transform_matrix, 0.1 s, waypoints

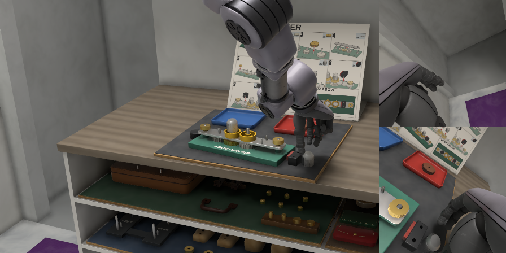R 253 -592 64, 0 0 -100, 87 -49 0, 46, tips 15 16 124, 23 77 125, 5 77 125, -11 40 66, -27 38 59. L 592 425 230, 0 0 -100, -100 0 0, 96, tips 15 12 123, 26 -105 124, 5 -106 125, -16 -106 122, -40 -102 103. Base. Camera -985 -478 599, 92 13 -36, 11 -99 -7
right matrix: 0.486 0.874 0.002 0.253 0.874 -0.486 0.004 -0.592 0.005 0.000 -1.000 0.064; gripper: 0.046; thumb: 0.015 0.016 0.124; index: 0.023 0.077 0.125; middle: 0.005 0.077 0.125; ring: -0.011 0.040 0.066; little: -0.027 0.038 0.059
left matrix: 0.000 -1.000 0.000 0.592 -1.000 0.000 0.000 0.425 0.000 0.000 -1.000 0.230; gripper: 0.096; thumb: 0.015 0.012 0.123; index: 0.026 -0.105 0.124; middle: 0.005 -0.106 0.125; ring: -0.016 -0.106 0.122; little: -0.040 -0.102 0.103
base: 0.000 0.000 0.000

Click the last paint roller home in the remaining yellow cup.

right matrix: 0.485 0.874 0.003 0.252 0.874 -0.485 0.007 -0.592 0.007 -0.001 -1.000 0.060; gripper: 0.043; thumb: 0.015 0.018 0.124; index: 0.023 0.075 0.125
left matrix: 0.000 -1.000 -0.001 0.592 -1.000 0.000 0.000 0.425 0.000 0.001 -1.000 0.230
